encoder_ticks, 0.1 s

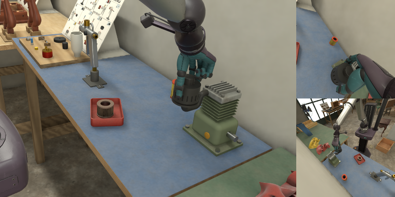R joints 39 23 23 101 26 31 -58, 556 -95 168, -1 -1 -100, 94 34 -2, 76, tips 15 1 124, 24 92 126, 6 92 126, -10 41 66, -21 39 60. Torso joints 646. Camera 11 -554 507, 59 65 -48, 77 -63 8
2487,2308,2309,3202,2339,2399,1384,76,15,1,124,24,92,126,6,92,126,-10,41,66,-21,39,60,646

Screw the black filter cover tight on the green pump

2576,2426,2411,3057,2312,2653,1070,75,15,1,124,24,92,126,6,93,126,-10,41,66,-21,39,60,646
